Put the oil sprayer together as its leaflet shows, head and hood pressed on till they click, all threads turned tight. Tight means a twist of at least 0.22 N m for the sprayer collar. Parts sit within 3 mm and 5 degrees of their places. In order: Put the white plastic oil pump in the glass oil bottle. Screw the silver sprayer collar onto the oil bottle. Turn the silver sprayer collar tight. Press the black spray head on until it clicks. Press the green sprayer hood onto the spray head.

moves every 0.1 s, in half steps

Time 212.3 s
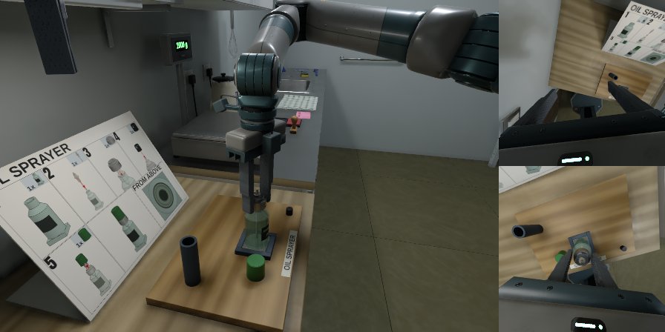C527 R506585383500600500557500582047e534494459 L462508304500600500485500599128e527467254

R502496498500364500500e496498496
R502498498500364500500
R502498498500364500500
R504498498500366500500e496498496
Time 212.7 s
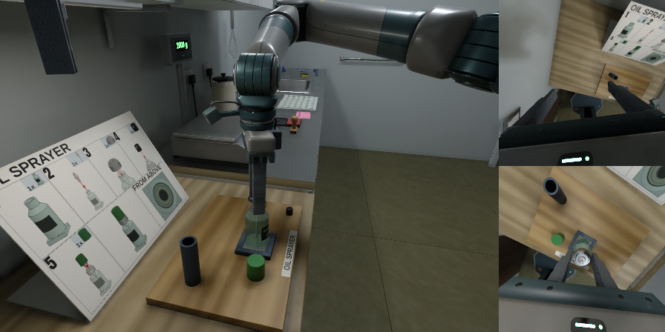C527 R506585383501600500480500598047e534494459 L462508304500600500485500599128e527467254

R502498500500366502500
R502498498500372502500
R502498498500410500500e496500498
R504498498500452500500
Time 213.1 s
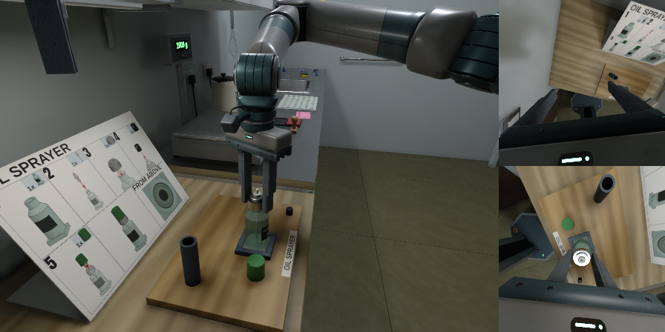C527 R506585383500600500423500564047e534494459 L462508304500600500485500599128e527467254

hold
R502498498500496500460
R502496498500500500460
R502496498500502500460
